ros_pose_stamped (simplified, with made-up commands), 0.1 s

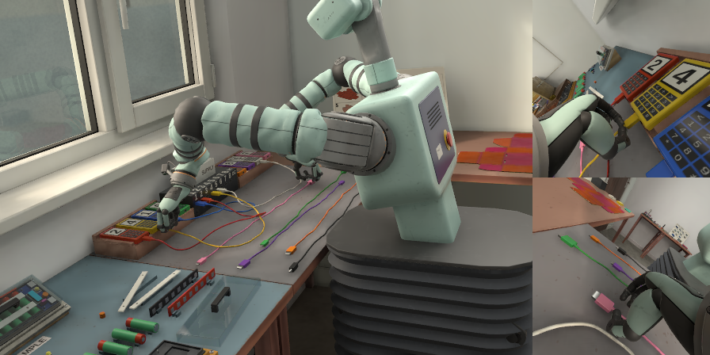R 413 -343 12, 0 -18 -98, -100 8 -1, 10, tips 14 24 90, 15 55 92, 5 36 62. L 590 159 36, 12 1 -99, 6 -100 0, 0, tips 13 -35 91, 16 -45 92, 5 -38 52. Base. Camera -235 1235 573, 43 -85 -30, -90 -43 -8
right_pose: {position: {x: 0.4126, y: -0.3431, z: 0.0120}, orientation: {x: 0.676, y: -0.731, z: 0.066, w: 0.060}}
right_gripper: {position: 0.0095}
right_thumb: {thumb_x: 0.0143, thumb_y: 0.0235, thumb_z: 0.0903}
right_index: {index_x: 0.0147, index_y: 0.0551, index_z: 0.0916}
right_middle: {middle_x: 0.0050, middle_y: 0.0363, middle_z: 0.0623}
left_pose: {position: {x: 0.5896, y: 0.1592, z: 0.0358}, orientation: {x: -0.998, y: -0.029, z: -0.061, w: 0.003}}
left_gripper: {position: 0.0000}
left_thumb: {thumb_x: 0.0127, thumb_y: -0.0347, thumb_z: 0.0907}
left_index: {index_x: 0.0156, index_y: -0.0452, index_z: 0.0921}
left_middle: {middle_x: 0.0055, middle_y: -0.0384, middle_z: 0.0519}
base: {forward: 0.0000, left: 0.0000, turn_left: 0.000}

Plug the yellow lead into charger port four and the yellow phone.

right_pose: {position: {x: 0.4142, y: -0.3430, z: 0.0112}, orientation: {x: 0.676, y: -0.731, z: 0.065, w: 0.061}}
right_gripper: {position: 0.0097}
right_thumb: {thumb_x: 0.0142, thumb_y: 0.0235, thumb_z: 0.0903}
right_index: {index_x: 0.0146, index_y: 0.0553, index_z: 0.0916}
right_middle: {middle_x: 0.0047, middle_y: 0.0365, middle_z: 0.0624}
left_pose: {position: {x: 0.5910, y: 0.1594, z: 0.0351}, orientation: {x: -0.998, y: -0.027, z: -0.063, w: 0.003}}
left_thumb: {thumb_x: 0.0167, thumb_y: -0.0477, thumb_z: 0.0797}
left_index: {index_x: 0.0186, index_y: -0.0322, index_z: 0.0811}
left_middle: {middle_x: 0.0055, middle_y: -0.0375, middle_z: 0.0559}
base: {forward: 0.0001, left: 0.0000, turn_left: 0.000}
